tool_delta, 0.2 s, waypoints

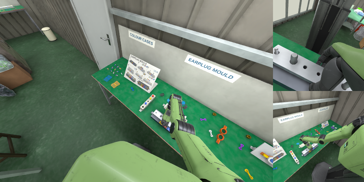R 262 768 231, 16 98 -13, -66 1 -75, 48, tips 15 14 124, 21 76 125, 4 76 125, -12 76 122. Base. Camera 825, 0 81 58, 100 0 0

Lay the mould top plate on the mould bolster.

R500500498499500499512t500493499i500508500m500507500r500507500
